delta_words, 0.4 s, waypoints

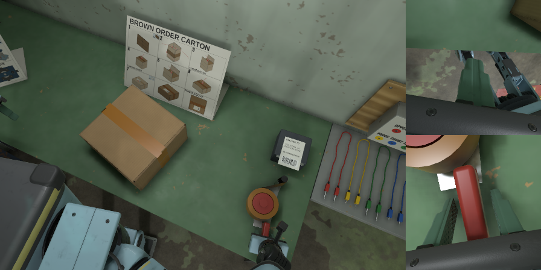R 206 1034 81, 9 91 40, 97 2 -25, 44. L -634 837 442, 31 94 -15, 84 -34 -42, 0. Base. Camera 1054, 0 91 41, 100 0 0

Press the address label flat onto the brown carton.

R left 3 up 34 near 4 tipaway 1 L right 1 near 1 B501500500
